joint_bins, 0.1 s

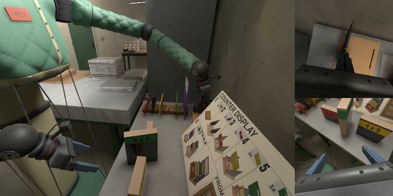R joints -33 26 -5 139 -147 57 -30, 415 -206 107, 54 45 -71, 72 -68 12, 110. L joints 72 44 -99 85 -120 55 54, 897 295 102, 35 1 -94, 1 -100 -1, 3. Torso joints 928. Base. Camera 696 -494 500, -20 88 -44, 98 20 -4

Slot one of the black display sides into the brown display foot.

128 128 128 128 128 128 128 255 129 129 128 129 129 129 128 0 128 128 128 128
